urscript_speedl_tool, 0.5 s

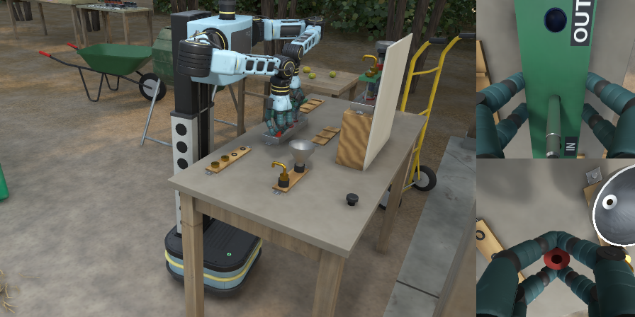R 148 505 1203, 1 100 0, 56 0 -83, 0, tips 19 -2 130, 19 5 130, -19 5 130, -19 -2 130. L 224 523 1518, 0 100 0, -84 0 54, 50, tips 19 33 130, 19 -34 131, -19 -34 131, -19 33 131. Base. Camera 1481, 1 46 89, 100 -3 0

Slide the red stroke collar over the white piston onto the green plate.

speedl(in_tool([0.000, 0.000, 0.000, 0.00, 0.00, 0.00]), a=5) # right
rq_move(254) # right
set_thumb([0.000, 0.000, 0.000]) # right
set_index([0.000, 0.000, 0.000]) # right
set_middle([0.000, 0.000, 0.000]) # right
set_ring([0.000, 0.000, 0.000]) # right
speedl(in_tool([-0.001, 0.000, 0.003, 0.00, 0.00, 0.00]), a=5) # left
rq_move(99) # left
set_thumb([0.001, 0.105, 0.039]) # left
set_index([0.002, -0.140, 0.084]) # left
set_middle([0.002, -0.140, 0.086]) # left
set_ring([0.002, 0.138, 0.080]) # left
set_base([0.000, 0.000, 0.000])
